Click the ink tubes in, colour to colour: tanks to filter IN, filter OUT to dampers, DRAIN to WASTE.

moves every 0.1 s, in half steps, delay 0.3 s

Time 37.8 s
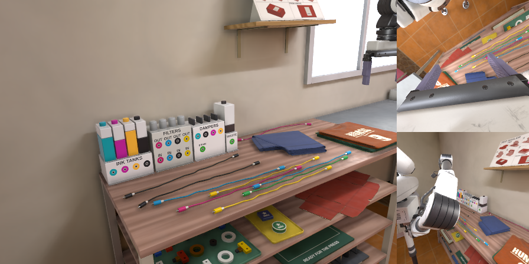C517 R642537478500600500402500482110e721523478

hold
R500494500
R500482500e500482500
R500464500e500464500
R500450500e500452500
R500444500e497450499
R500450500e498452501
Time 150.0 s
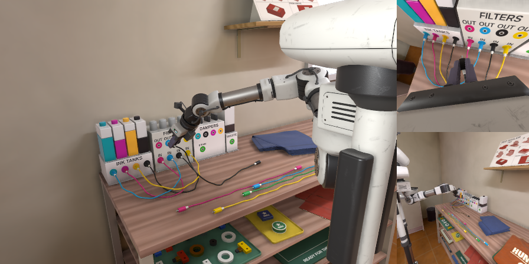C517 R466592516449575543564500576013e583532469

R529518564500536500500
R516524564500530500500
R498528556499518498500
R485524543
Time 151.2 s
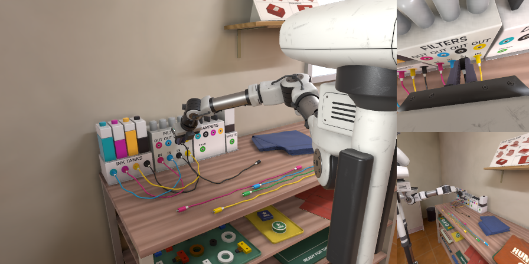C517 R471599539468575558587500549013e572538471

hold
R498500505500498500500
R495500510497496499500
R493500511
R495500510
R494500508
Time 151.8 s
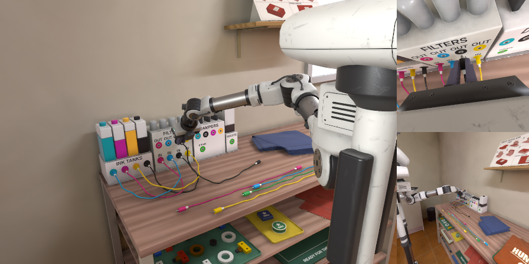C517 R471599540467575557586500550013e572538472

R495500510
R494502513
R491502518
R488502521
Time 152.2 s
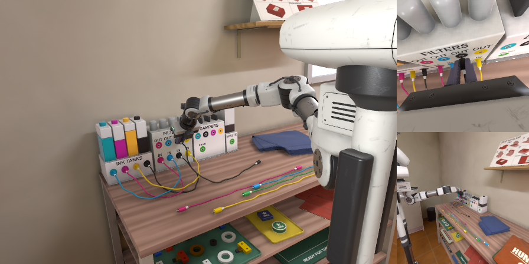C517 R470599542467576556586500551013e570539472

R488502525
R486504526
R486504526
hold
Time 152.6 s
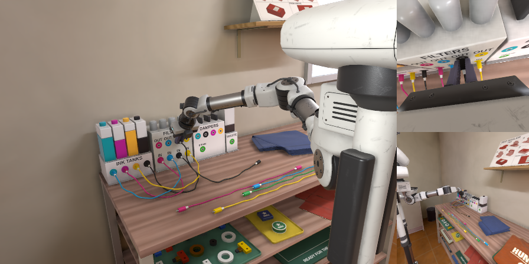C517 R469599544468577555586500550013e568540472

hold
R491502518
R497502510
R501500502
R502500495
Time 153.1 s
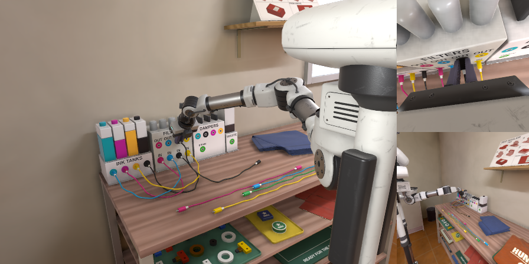C517 R469599544468577555587500550013e567541472

R502500495
hold
hold
R502500495497500499514
